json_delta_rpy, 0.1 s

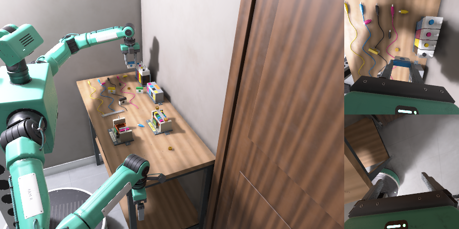R 440 -404 32, 0 0 -100, 0 -100 0, 110. L 561 564 191, 1 2 -100, 100 5 1, 45. Base. Camera 353 -1123 961, 23 79 -57, 97 -26 3

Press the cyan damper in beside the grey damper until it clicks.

{"left": {"position": {"x": -6.7, "y": -25.6, "z": -2.6}, "rotation": {"roll": 0.1, "pitch": 0.0, "yaw": -9.1}, "grip": 0.32}}
